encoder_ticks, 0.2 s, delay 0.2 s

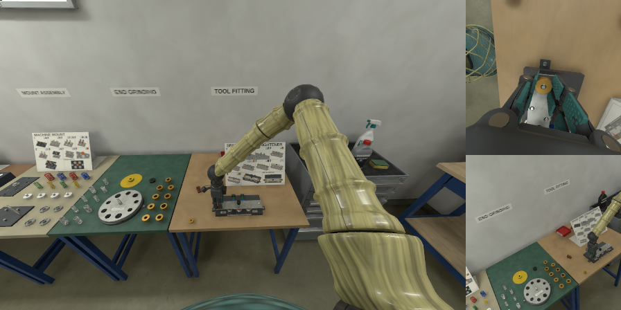R joints 113 20 32 104 -73 -39 -1, 705 -114 949, 0 0 -100, 91 -42 0, 27. Torso joints 834. Base. Head -17 36. Camera 134 -26 1699, 78 -24 -58, -29 -96 0
3332,2276,2417,3230,1217,1603,2038,27,834,0,0,2048,1853,2453

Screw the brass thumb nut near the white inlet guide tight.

3363,2219,2353,3229,1291,1666,2545,22,835,0,0,2048,1855,2453
